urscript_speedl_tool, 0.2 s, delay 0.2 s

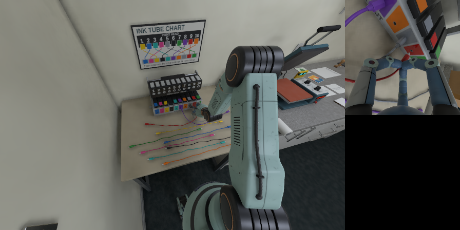R 179 663 584, -15 66 74, 79 -37 49, 1, tips 0 -9 133, 5 3 131, -8 6 133. Base. Head -14 52. Camera 1556, 0 78 62, 100 0 0

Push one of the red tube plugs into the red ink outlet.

speedl(in_tool([0.012, 0.005, 0.012, 0.00, 0.00, 0.00]), a=5)
rq_move(255)
set_thumb([0.000, 0.000, 0.000])
set_index([0.000, 0.000, 0.000])
set_middle([0.000, 0.000, 0.000])
set_base([0.000, 0.000, 0.00])
set_head([0.00, 0.00])
